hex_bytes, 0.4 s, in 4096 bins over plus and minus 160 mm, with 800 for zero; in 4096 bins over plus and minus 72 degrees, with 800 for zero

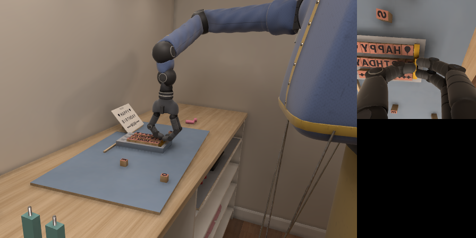R -41 403 1083, 0 100 0, 96 0 -29, 0, tips 0 -13 159, 15 8 160, -15 8 161. Base. Camera 455, 1 28 96, 100 -5 0

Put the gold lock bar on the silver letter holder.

7C17FE810800800800FFF800800800800800800800800800800800800
